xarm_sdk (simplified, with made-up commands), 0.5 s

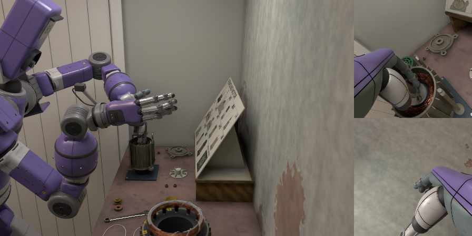R 543 -238 490, 83 53 18, 52 -85 10, 96, tips 15 -12 123, 21 106 124, 4 106 125, -13 107 122. L 479 227 146, -1 1 -100, -22 -98 0, 11, tips 15 -33 124, 23 -57 125, 6 -60 125, -10 -40 65. Base. Camera 525 -1099 747, 7 93 -35, 100 -8 0
right.set_servo_cartesian([542.6, -238.3, 490.1, 28.7, -78.4, -176.9])
right.set_gripper_position(850)
right.move_thumb(15.0, -12.1, 123.1)
right.move_index(21.1, 105.7, 124.2)
right.move_middle(4.0, 106.3, 125.3)
right.move_ring(-12.5, 106.7, 121.6)
left.set_servo_cartesian([478.7, 226.8, 146.0, -179.8, 0.6, -12.7])
left.set_gripper_position(98)
left.move_thumb(14.7, -32.7, 123.7)
left.move_index(23.3, -57.2, 125.0)
left.move_middle(6.2, -60.3, 125.0)
left.move_ring(-10.1, -40.3, 64.6)
base.move(0.0, 0.0, 0.0)

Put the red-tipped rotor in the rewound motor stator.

right.set_servo_cartesian([544.8, -237.4, 489.1, 29.3, -78.3, -177.5])
right.move_thumb(14.9, -12.0, 123.1)
left.set_servo_cartesian([476.0, 228.5, 131.9, -180.0, 1.8, -12.7])
left.set_gripper_position(72)
left.move_thumb(14.5, -33.6, 123.8)
left.move_index(23.1, -56.0, 124.9)
left.move_middle(6.2, -58.9, 124.8)
left.move_ring(-10.1, -40.1, 64.0)
